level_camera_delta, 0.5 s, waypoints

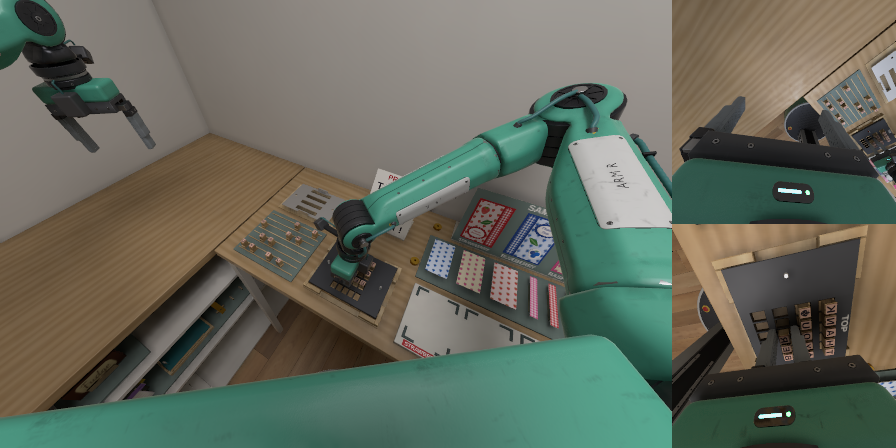R 37 525 270, 1 100 0, 50 0 87, 21. L -478 263 458, 0 100 0, 99 0 12, 110. Camera 561, 0 76 65, 100 0 0

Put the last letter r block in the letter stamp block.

R462470521500500500504 L500500500500500500500
